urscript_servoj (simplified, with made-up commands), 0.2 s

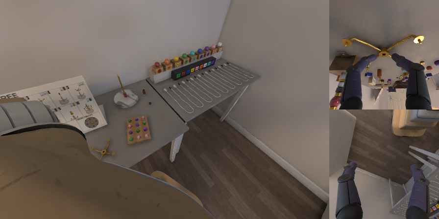R joints -22 139 31 113 -68 39 55, 339 -374 302, 0 0 -100, 0 100 0, 126, tips 0 -74 146, 0 74 147. L joints 150 106 43 34 46 10 -161, -275 780 27, -42 19 -89, -42 -91 0, 35, tips 0 26 146, 0 -26 146. Torso joints 481. Base. Head 32 50. Camera 85 43 586, 54 34 -77, 53 -85 0
right: servoj([-0.3914, 2.4251, 0.5478, 1.9698, -1.1790, 0.6738, 0.9548])
right: rq_move(0)
right: set_thumb([0.000, -0.074, 0.146])
right: set_index([0.000, 0.074, 0.147])
left: servoj([2.6198, 1.8576, 0.7533, 0.5933, 0.8082, 0.1799, -2.8174])
left: rq_move(184)
left: set_thumb([0.000, 0.026, 0.146])
left: set_index([0.000, -0.026, 0.146])
set_torso([0.481])
set_base([0.000, 0.000, 0.0000])
set_head([0.5591, 0.8727])

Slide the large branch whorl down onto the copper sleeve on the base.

left: servoj([2.5925, 1.8928, 0.7843, 0.5337, 0.7924, 0.1925, -2.7924])
set_base([0.000, 0.000, 0.0006])
set_head([0.5572, 0.8732])
